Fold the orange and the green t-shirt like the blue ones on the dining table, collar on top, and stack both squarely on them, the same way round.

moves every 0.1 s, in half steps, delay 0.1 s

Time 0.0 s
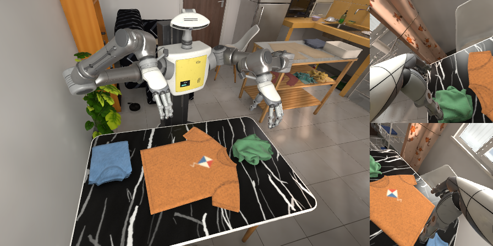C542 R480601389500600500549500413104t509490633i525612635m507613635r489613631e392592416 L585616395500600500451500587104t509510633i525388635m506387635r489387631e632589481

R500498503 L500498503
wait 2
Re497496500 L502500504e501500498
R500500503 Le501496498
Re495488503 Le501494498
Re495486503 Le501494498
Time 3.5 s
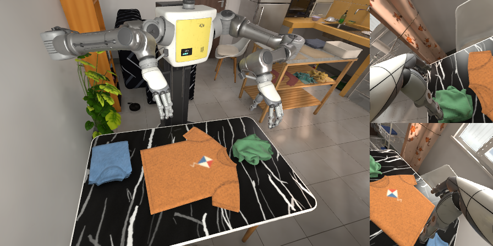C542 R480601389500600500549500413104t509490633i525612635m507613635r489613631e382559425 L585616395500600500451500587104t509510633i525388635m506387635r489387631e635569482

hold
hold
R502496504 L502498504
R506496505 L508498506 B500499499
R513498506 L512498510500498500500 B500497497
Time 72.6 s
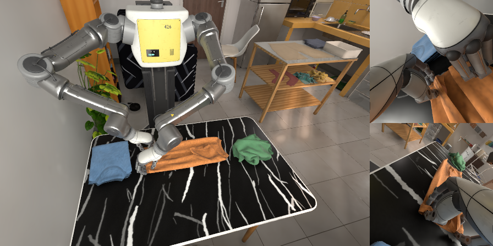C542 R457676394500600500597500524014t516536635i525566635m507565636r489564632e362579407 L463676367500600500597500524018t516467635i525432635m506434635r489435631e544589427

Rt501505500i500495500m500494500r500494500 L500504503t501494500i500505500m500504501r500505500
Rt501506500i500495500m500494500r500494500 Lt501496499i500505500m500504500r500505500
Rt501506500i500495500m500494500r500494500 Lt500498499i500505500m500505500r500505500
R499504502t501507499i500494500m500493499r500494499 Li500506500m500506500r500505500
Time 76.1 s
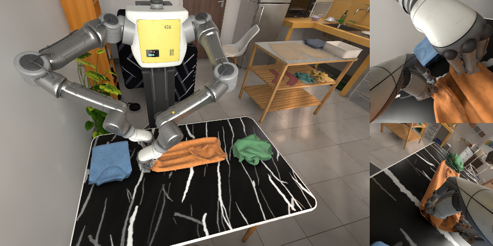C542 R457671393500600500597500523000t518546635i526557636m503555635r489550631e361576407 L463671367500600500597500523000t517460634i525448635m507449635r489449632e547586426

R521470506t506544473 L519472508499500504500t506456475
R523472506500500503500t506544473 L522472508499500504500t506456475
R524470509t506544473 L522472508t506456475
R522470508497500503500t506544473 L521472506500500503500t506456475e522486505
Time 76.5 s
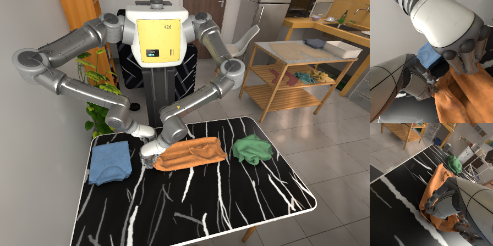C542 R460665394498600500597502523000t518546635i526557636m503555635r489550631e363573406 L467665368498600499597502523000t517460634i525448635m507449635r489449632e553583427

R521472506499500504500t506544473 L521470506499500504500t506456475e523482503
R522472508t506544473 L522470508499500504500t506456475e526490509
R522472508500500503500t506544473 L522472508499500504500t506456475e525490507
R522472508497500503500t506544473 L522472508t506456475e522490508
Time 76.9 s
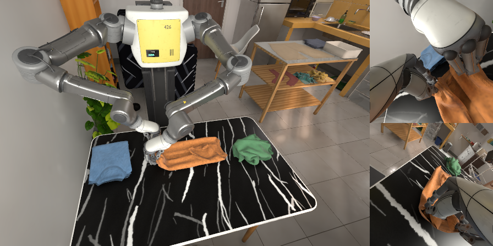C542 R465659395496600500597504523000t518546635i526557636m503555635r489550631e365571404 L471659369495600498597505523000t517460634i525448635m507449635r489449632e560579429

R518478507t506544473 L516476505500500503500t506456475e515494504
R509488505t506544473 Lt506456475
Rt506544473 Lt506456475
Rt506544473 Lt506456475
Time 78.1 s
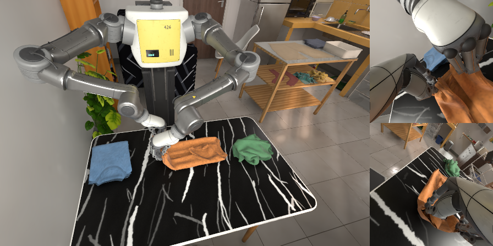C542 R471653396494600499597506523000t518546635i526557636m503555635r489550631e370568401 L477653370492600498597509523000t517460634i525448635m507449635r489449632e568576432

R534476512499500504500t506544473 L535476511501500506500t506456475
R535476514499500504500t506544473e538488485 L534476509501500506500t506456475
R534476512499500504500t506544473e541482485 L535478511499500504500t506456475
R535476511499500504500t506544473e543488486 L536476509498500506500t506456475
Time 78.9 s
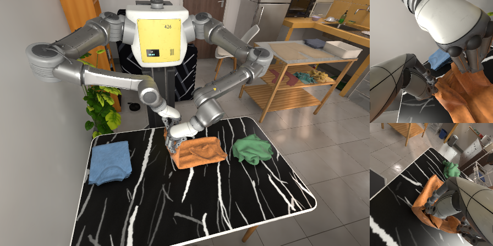C542 R486643401485599497596516523000t518546634i526557636m503555635r489550631e386563395 L493643373483598496596518523000t517460634i525448635m507449635r489449632e583574441

R541492510498500506500t506544473 L541494510498500506500t506456475
R541494510498500506500t506544473 L541494510499500507500t506456475e522510523
R540494512498500506500t506544473 L541494510499500507500t506456475e521508522
R540494512498500506500t506544473 L541494510499500507500t506456475
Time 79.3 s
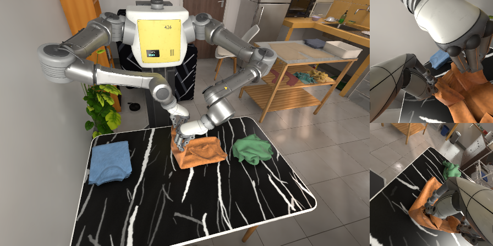C542 R495642403481598496595520523000t518546634i526557636m503555635r489550631e397563393 L502642375478597495595523523000t517460634i525448635m507449635r489449632e589576447

R540494512498500506500t506544473 L538494510499500507500t506456475
R540494512499500504500t506544473 L538496510498500506500t506456475
R538498510499500504500t506544473 L538498510496500507500t506456475
R538504510498500506500t506544473 L538504510498500509500t506456475
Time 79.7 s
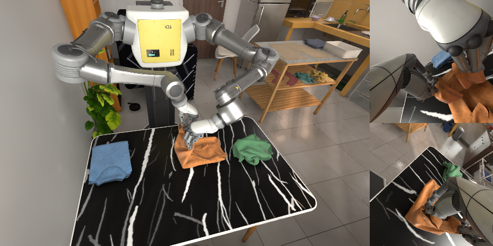C542 R504641405476597495594524523000t518546634i526557636m503555635r489550631e408562392 L511641376473596493593528522000t517459634i525448635m507449635r489449632e595578454

R538508510498500506500t506544473 L539508509499500507500t506456475
R538510510498500506500t506544473 L538512510499500507500t506456475
R537510512496500507500t506544473 L536512509498500509500t506456475e508522519
R535512511496500507500t506544473 L536512509498500509500t506456475
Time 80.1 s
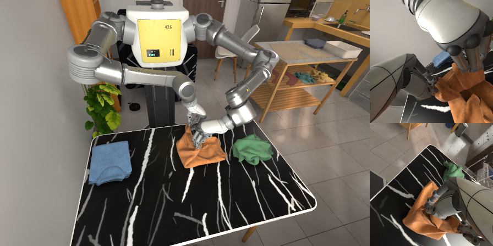C542 R512643407471596494593529522000t518546634i526557636m503555635r489550631e420563392 L519642378467594492591534522000t517459634i525448635m507449635r489449632e599583460

R535512511498500506500t506544473 L536512509498500509500t506456475
R536512509498500506500t506544473 L536512509498500509500t506456475
R536512509496500505500t506544473 L536512509498500509500t506456475
R535514511496500505500t506544473 L535514511499500507500t506456475
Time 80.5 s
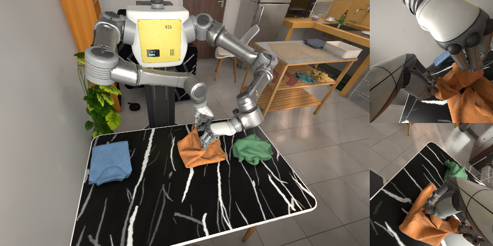C542 R520645408466594493591534522000t518546634i526557636m503555635r489550631e432564394 L527645380461592491589540522000t517459634i525448635m507449635r489449632e601587465

R534516509496500507500t506544473 L534518509499500507500t506456475
R531520510496500507500t506544473e554504519 L532522508498500509500t506456475
R531522510496500507500t506544473e555512522 L531524507497500510500t506456475
R529522508496500507500t506544473e553516523 L529524508497500510500t506456475
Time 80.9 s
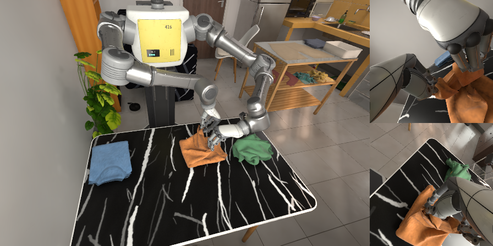C542 R528650410461591491589540521000t518546634i526557636m503555635r489550631e443566398 L536649381455589489586546521000t517459634i525448635m507449635r489449632e602593470

R529524508499500507500t506544473 L529524508498500509500t506456475
R529524508498500506500t506544473 L529526508498500509500t506456475
R529524508496500507500t506544473 L529526508498500512500t506456475
R528526507495500509500t506544473 L528526507498500512500t506456475e485524493
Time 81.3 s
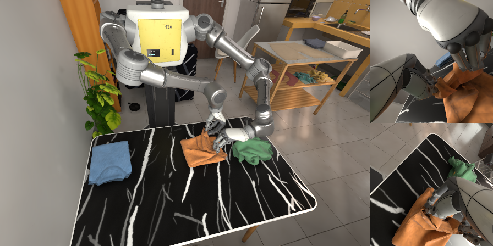C542 R535655412455589490586546521000t518546634i526557636m503555635r489550631e454569403 L542655383448585487582553520000t517459634i525448635m507449635r489449632e600599472

R525530507495500509500t506544473 L525530507497500510500t506456475
R522532508498500509500t506544473 L521530506497502510500t506456475
R522532508498500509500t506544473 L521532506498502512500t506456475
R518526507496500507500t506544473 L516528505498500509500t506456475
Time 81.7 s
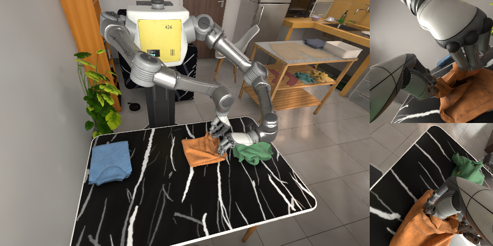C542 R541662413448585489583553520000t518546634i526557636m503555635r489550631e464574410 L548662384441579486577561518000t517459634i525448635m507449635r489449632e597604472

R508512506t506544473 L509514505t506456475
Rt506544473 L500502503500500500500t506456475
Rt506544473 L497496500500500500500t506456475
R497498500t506544473 Lt506456475
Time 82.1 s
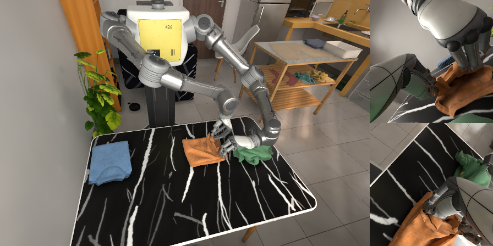C542 R544666413445583488581556519000t518546634i526557636m503555635r489550631e469577414 L551666385437577485574564518000t517459634i525448635m507448635r489449632e594608471

Rt506544473 Lt506456475
Rt506544473 Lt506456475
Rt506544473 Lt506456475
Rt506544473 Lt506456475
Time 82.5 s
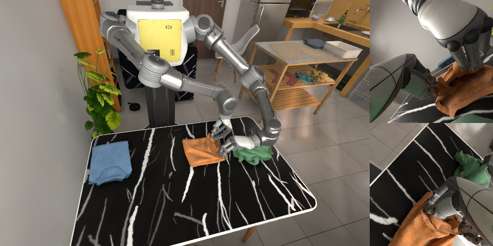C542 R544666413446583488581556519000t518546634i526557636m503555635r489550631e469577414 L551666384437576485574565518000t517459634i525448635m507448635r489449632e594608471

R494496501t506544473 L494496501t506456475
Rt506544473 Lt506456475
Rt506544473 Lt506456475
Rt506544473 L496498502t506456475
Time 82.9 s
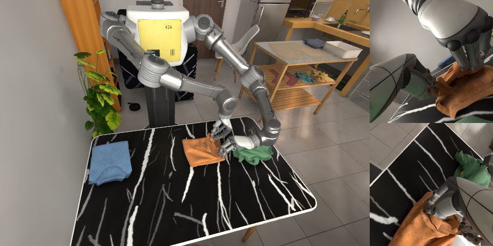C542 R543665413446583488581556519000t518546634i526557636m503555635r489550631e469577414 L550665384437576485574564518000t517459634i525448635m507448635r489449632e594608471

Rt506544473 Lt506456475
Rt506544473 Lt506456475
Rt506544473 Lt506456475
R499502502499500502500t506544473 L500500503t506456475
R502508504t506544473 L502506504500500497500t506456475
R505512507t506544473 L503510503501500496500t506456475
R505512507t506544473 L503510503t506456475
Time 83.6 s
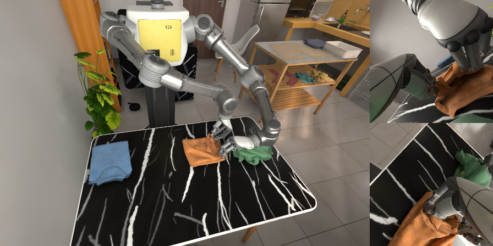C542 R543666413445583487580556519000t518546634i526557636m503555635r489550631e470578415 L551666384437577485575564518000t517459634i525448635m507448635r489449632e594608471

R503510505t506544473e509524515 L503508503500500497500t506456475
R504510508500498500500t506544473e507528516 L500508503501500496500t506456475
R501506506t506544473e505522512 L500506503t506456475
Rt506544473 Lt506456475
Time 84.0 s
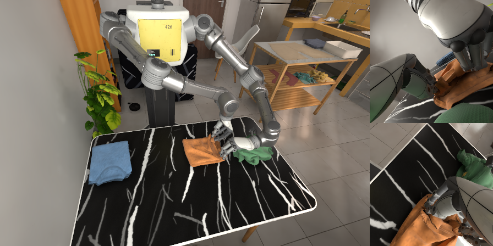C542 R545669414445582487580557519000t518546634i526557636m503555635r489550631e471581417 L552669385439578486576562518000t517459634i525448635m507448635r489449632e593608470

Rt506544473 Lt506456475
Rt506544473 Lt506456475
R499498502t506544473m503487493r500501501 Lt506457476
Rt505535480i494478489m503491494r500504501 Lt504464482i494519490m498509494r500497500
Rt501512493i498495496m504502498r500508501 Lt501485493i498502497m499496498r500491500
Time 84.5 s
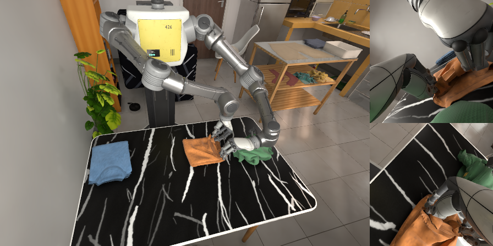C542 R545670415445582487580557520000t518546634i526557636m502554635r489550631e471583418 L552670385440579486577562518000t517459634i525448635m507448635r489449632e593608470

Rt498491499i499512500m502511500r500517501 Lt499504500i500487501m500486500r500486500
Rt498485501i499511500m501513501r500512500 Lt498510501i500485500m501484501r500490500
Rt497483501i498509499m501511501r500510500 Lt498513502i499486500m500487501r500491500
Rt499491501i499503500m501505501 Lt499507501i499494500m500495500
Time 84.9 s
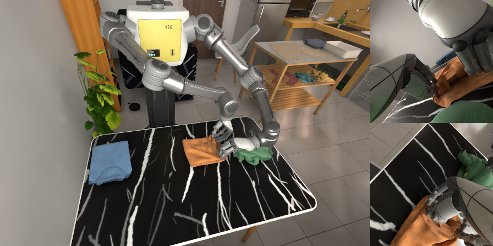C542 R545670415445582487580557520010t517539633i525567636m505565635r489565632e471583418 L552670385440579486577562518009t517461633i525437636m507436635r489436631e593608470

Rt500499500i500500499m501500500 Lt500501500i500499500
Ri501499500m500499500 Lm500501500
Li500501500
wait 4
R512494505500500497500 L512494505500500497500
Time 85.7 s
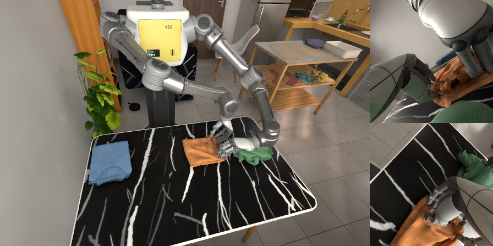C542 R545670415445582487580557519021t516532634i525569635m506569635r489569632e471583418 L552670385440579486577562518020t516468634i525431635m507431635r489431631e593608470

R525490507501500493500 L526490509501500493500
R530486511501500493500 L532486511500500490500
R527484512502500491500 L531482510500500490500e516476500
R515476507502500488500 L522474505503500487500
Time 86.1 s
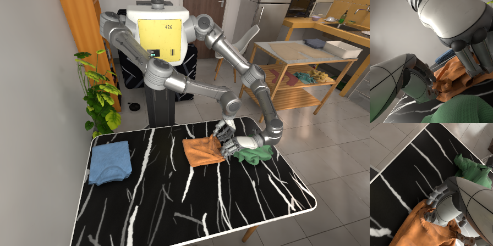C542 R550668416448584487582554520021t516532634i525569635m506569635r489569632e474583420 L557668386443581486579558519020t516467634i525431635m507431635r489431631e596606472

R503468505501500486500 L514466501505500481500
R496464505503502484500 L508462499505500478500
R495464506504502485500 L508462499504500480500
R485468506503506487500 L503466497503500484500
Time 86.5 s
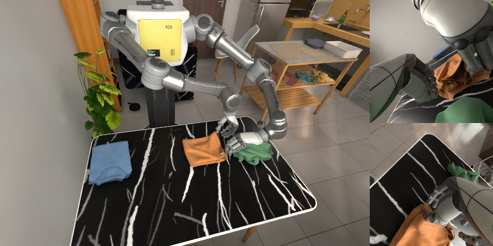C542 R553663417456589489587545520021t516532634i525569635m506569635r489569632e469580415 L562663386454588489586547520020t516467634i525431635m507431635r489431631e601598473

R474474507501512486500e454486462 L496470492503502487500
R467476506501516486500 L492474491503504490500
R465476505502516488500 L490474490500504490500
R464476506502516488500 L489474491500504490500
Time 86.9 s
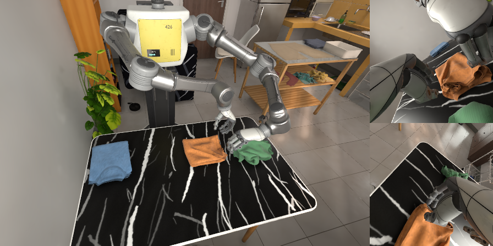C542 R549657418465593492593535514021t516532634i525569635m506569635r489569632e459577407 L563657384464593491591537520020t516467634i525431635m507431635r489431631e604592472

R465474508501516486500 L490472490502502491500
R465474508501516486500 L490474490502502491500e496474479
R465476508502516488500 L490474490502504488500e495474475
R465476508502516488500 L490474490502504488500
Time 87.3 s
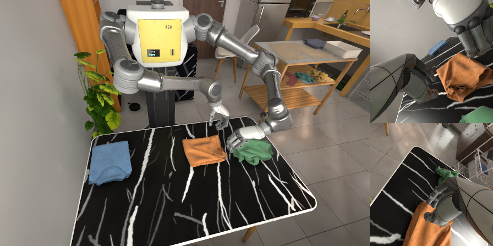C542 R543652419475597497597525502021t516532634i525569635m506569635r489569632e446577401 L561652382470595493593531518020t516467634i525431635m507431635r489431631e604587470

R467476506500516487500 L490474490502504491500
R465476508500514487500 L490474490502504491500
R465478508502514488500 L490474490502502488500
R465476508502516488500 L490474490500502490500
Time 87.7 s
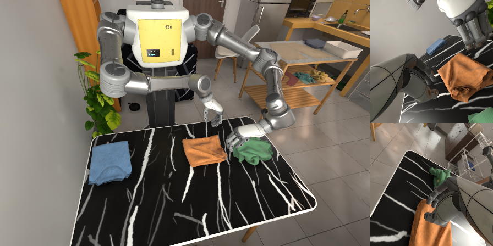C542 R536647421484599499598516491021t516532634i525569635m506569635r489569632e435579397 L560647379477597496596524516020t516467634i525431635m507431635r489431631e603582466

R467478506502516488500 L492476491502502491500
R479486504501508493500 L494484495
L496494499500502497500
L499498502
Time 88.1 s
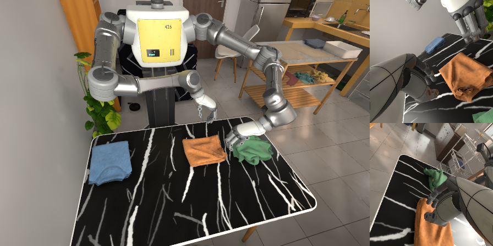C542 R530643422492600502598508481021t516532634i525569635m506569635r489569632e425583396 L559643377483598497597518515020t516467634i525431635m507431635r489431631e602579463

hold
hold
hold
hold
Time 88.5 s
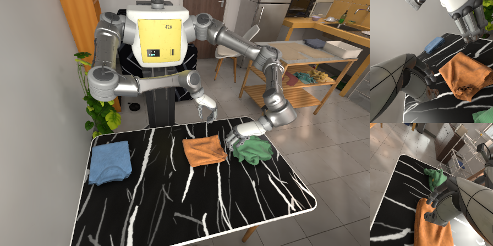C542 R530643422492600501598508481021t516532634i525569635m506569635r489569632e426583396 L559643377483599497598517514020t516467634i525431635m507431635r489431631e602579463

R497498503 L496498502
hold
hold
hold
R490500500498516499500t499496500i500504500m500503500r500504500 L487498500501500498500t499504500i500496500m500496500r500496500
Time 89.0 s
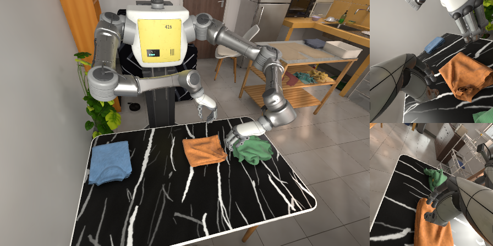C542 R530642422492600501598508481021t516532634i525569635m506569635r489569632e426583396 L559643377483599497598517514020t516467634i525431635m507431635r489431631e602579463

R483502496498530499500t499493500i500507500m500507500r500508500 L478500498501500496500t499507500i500493500m500493500r500492500
R480504496498536499500 L474502497
R481504498497536497500 L474502497501502496500
R480504499497536497500e499522507 L477502497501502496500
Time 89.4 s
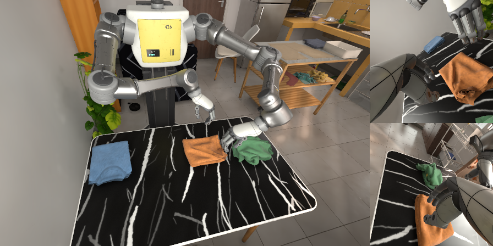C542 R527643421493600502592507461034t515526634i525575635m506576635r489577632e424587397 L555643376485599498598515514033t515474634i525425635m507425635r489423631e601579462

R480504496498536499500 L477502497499500494500e490494484
R480504496497536500500 L476502498499500494500
R481502498497536500500 L474500497
R480504499497536500500 L474502497501502496500
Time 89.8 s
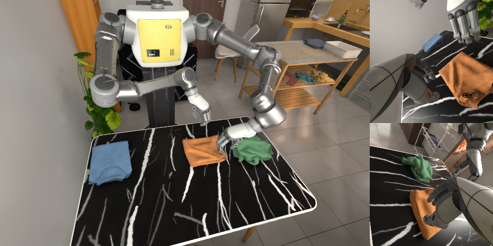C542 R523644420495600502578505437034t514526634i525576635m506576636r489577632e424592399 L550644375489599498598511513034t514474634i525424635m507424635r489423631e600578459

R480504499497534500500 L477502497
R481504498497534497500 L477502497501500496500
R481504498497536497500 L474502497499500494500
R481502498497536500500 L474500497499502494500
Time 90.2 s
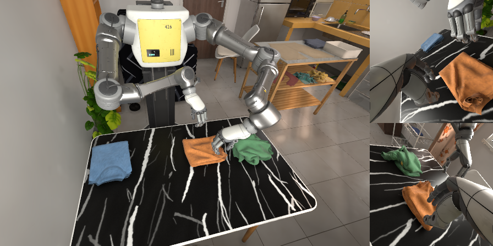C542 R520645419497600502561504421034t514526634i525576635m506576636r489577632e425598402 L546645374491600499599509513034t514474634i525424635m507424635r489423631e598578457

R480502499497536500500e514518511 L475500495501502496500
R481504498497536500500e514516511 L477502497501500496500
R481504498497534500500e513520513 L477502497499500494500
R480504499498534499500e515508507 L474502497
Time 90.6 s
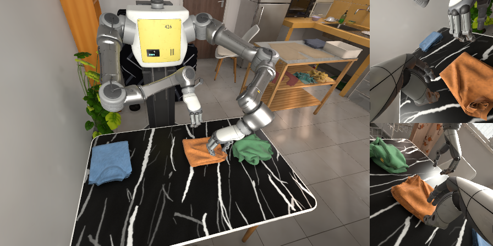C542 R516646418498600501534502406034t514526634i525576635m506576636r489577632e427603404 L541646373496600500599504512034t514474634i525424635m507424635r489423631e595578454

R480504499498536499500e517492498 L474502497500502497500
R481502498497536500500e518484497 L475502495501502496500
R483502496497536500500e518484497 L476502498501502496500
R485508493500534500500e518484497 L473508501
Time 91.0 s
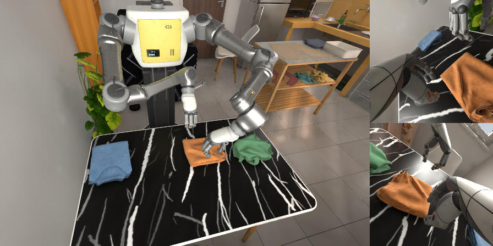C542 R512647418500600500508500400034t514526634i525576635m506576636r489577632e430603405 L536647372498600500599502511034t514474634i525424635m507424635r489423631e593578451

R488516490500534500500e518474491 L472514506500500497500
R490518487499536502500e523466491 L470518509
R493520484499536502500e525468492 L467520512498502499500
R493520484500536500500e521478496 L467522512
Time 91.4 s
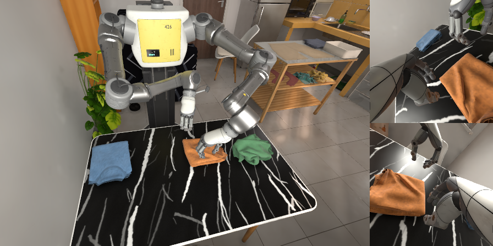C542 R510651415500600500481500402034t514526634i525576635m506576636r489577632e434598404 L530651373500600500599500510034t514474634i525424635m507424635r489423631e591579449

R493522484500536500500e517484498 L467522512500502500500
R491522482500536500500e518484500 L468522510500502500500
R491522482500534500500e517490501 L467522512500504500500
R493520484500534500500e515498504 L467522512
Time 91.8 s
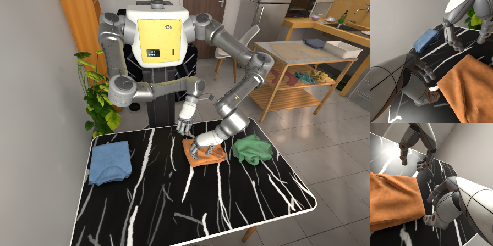C542 R508656411500600500455500411034t514526634i525576635m506576636r489577632e439594403 L523656375500600500600500509034t514474634i525424635m507424635r489423631e588582448

R493520484500536500500e515502507 L468522510
R493522484500536500500e515502507 L468520510499502502500
R493520486500532500500e511504506 L470520512
R495512493500520500500e507504504 L481512508
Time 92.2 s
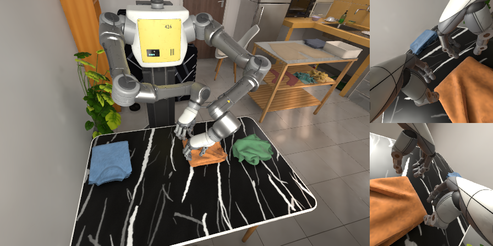C542 R507662407500600500433500426034t514526634i525576635m506576636r489577632e442594405 L517661377499600500600500507034t514474634i525424635m507424635r489423631e586586447

R497502497
hold
hold
hold
hold
